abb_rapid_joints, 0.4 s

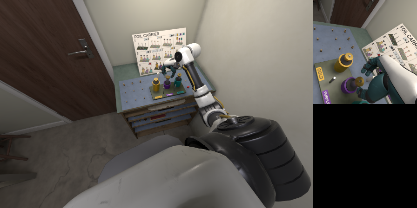R joints 22 31 102 46 -87 -17, 515 -338 154, -1 0 -100, 89 45 -1, 38, tips 14 20 124, 24 73 125, 6 74 125, -10 39 64, -21 39 59. Torso joints 404. Base. Camera 58 -34 672, 47 -22 -86, -42 -91 0
MoveAbsJ [22.1,31.4,101.9,46.5,-86.7,-16.7], vmax, fine, tool0;
g_MoveTo 37.9;
Set_thumb [14.5,20.4,123.8];
Set_index [24.1,73.1,125.1];
Set_middle [6.2,73.6,125.3];
Set_ring [-9.6,39.2,64.4];
Set_little [-21.4,39.2,59.4];
Set_torso [404.4];
Set_base [0.0,0.0,0.0];

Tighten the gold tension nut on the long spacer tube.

MoveAbsJ [20.8,30.6,100.6,45.7,-84.6,-18.3], vmax, fine, tool0;
g_MoveTo 38.0;
Set_thumb [14.6,20.5,123.8];
Set_index [24.0,73.1,125.0];
Set_middle [6.1,73.3,124.5];
Set_ring [-9.6,40.1,65.2];
Set_little [-21.3,39.4,59.5];
Set_base [-0.2,0.1,0.0];
